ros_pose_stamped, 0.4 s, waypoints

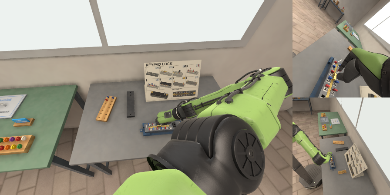R 272 -362 109, 17 -6 -98, 70 71 7, 3, tips 15 34 124, 16 60 126, 6 44 74, -10 40 66. Base. Head -46 52. Camera 101 -55 795, 43 -45 -78, -72 -70 0
pose: {position: {x: 0.2716, y: -0.3618, z: 0.1094}, orientation: {x: 0.380, y: 0.921, z: 0.003, w: 0.091}}
gripper: {position: 0.0028}
thumb: {thumb_x: 0.0149, thumb_y: 0.0340, thumb_z: 0.1243}
index: {index_x: 0.0159, index_y: 0.0601, index_z: 0.1258}
middle: {middle_x: 0.0062, middle_y: 0.0436, middle_z: 0.0742}
ring: {ring_x: -0.0103, ring_y: 0.0404, ring_z: 0.0659}
base: {forward: 0.0000, left: 0.0000, turn_left: 0.000}
head: {pan: -0.799, tilt: 0.900}

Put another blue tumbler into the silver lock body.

pose: {position: {x: 0.2736, y: -0.3616, z: 0.1092}, orientation: {x: 0.379, y: 0.921, z: 0.002, w: 0.090}}
gripper: {position: 0.0024}
thumb: {thumb_x: 0.0148, thumb_y: 0.0342, thumb_z: 0.1239}
middle: {middle_x: 0.0062, middle_y: 0.0430, middle_z: 0.0738}
ring: {ring_x: -0.0103, ring_y: 0.0400, ring_z: 0.0652}
base: {forward: 0.0041, left: 0.0003, turn_left: 0.147}
